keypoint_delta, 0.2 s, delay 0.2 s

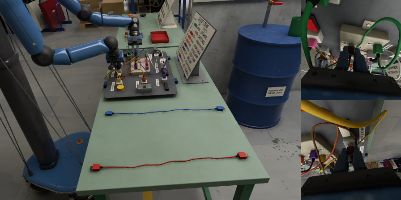R -221 549 1186, -2 82 58, -100 0 -5, 18. L -119 548 1337, 3 80 -61, 100 0 5, 18. Base. Camera 634, -2 56 83, 100 4 0

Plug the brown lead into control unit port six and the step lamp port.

R501516501480500497516500499 L500516499482500500518500502 B500500500
